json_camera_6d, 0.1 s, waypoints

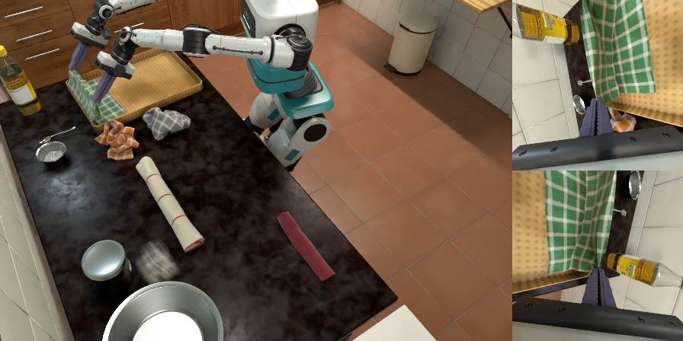R -715 -403 1677, -57 77 29, -59 -13 -80, 3. L -574 -259 1548, -57 77 29, 58 13 80, 2. Base. Camera 1897, 0 -64 -77
{"right": {"position": [-0.715, -0.403, 1.677], "rotation": [0.578, 0.623, -0.526, -0.587, -0.129, -0.799], "gripper": 0.003}, "left": {"position": [-0.574, -0.259, 1.548], "rotation": [-0.581, -0.623, 0.524, 0.583, 0.130, 0.802], "gripper": 0.002}, "base": [0.000, 0.000, 0.000]}

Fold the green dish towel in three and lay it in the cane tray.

{"right": {"position": [-0.710, -0.404, 1.686], "rotation": [0.570, 0.630, -0.526, -0.581, -0.143, -0.801], "gripper": 0.000}, "left": {"position": [-0.567, -0.259, 1.557], "rotation": [-0.575, -0.624, 0.528, 0.579, 0.145, 0.802], "gripper": 0.000}, "base": [0.000, 0.000, -0.001]}
